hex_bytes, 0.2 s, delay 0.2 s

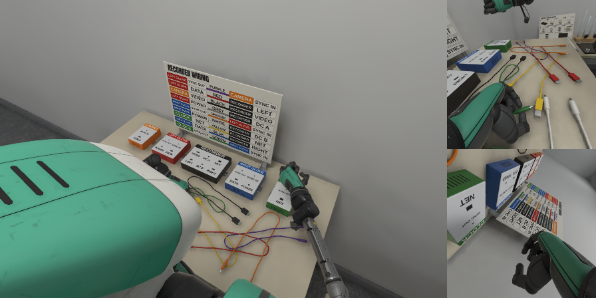R 270 729 624, 60 17 78, -79 -1 61, 11, tips 18 29 106, 18 66 108, 6 44 74, -10 40 66, -21 39 60. L -187 921 592, 1 88 -48, -100 1 -2, 4, tips 18 -33 106, 18 -60 108, 6 -44 74, -10 -40 66, -21 -39 60. Base. Camera 917, -1 70 71, 100 1 0

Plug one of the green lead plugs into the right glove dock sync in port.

800800800800800800E3180080080080080080080080080080080080080080080082F8017AF800800800FF17FE7F180280381D805800800800800800800800800800800800800
